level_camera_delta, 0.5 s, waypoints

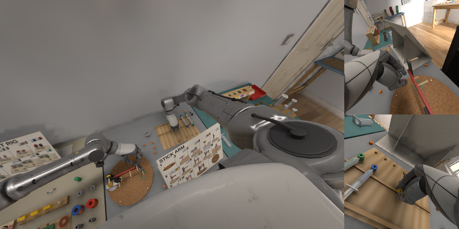R 23 804 479, 0 100 0, 39 0 -92, 8, tips 17 39 134, 26 64 136, 7 62 136, -11 43 68. L -202 664 180, 13 95 -28, -92 0 -40, 10, tips 16 -37 134, 25 -64 135, 7 -64 135, -11 -65 131. Base. Head -24 52. Camera 827, 0 79 61, 100 0 0

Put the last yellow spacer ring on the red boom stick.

R500474500500500500492t501511497i499494498m500494497r500501494 L500500500500500500501t500500500i500500500m500500500r500500500
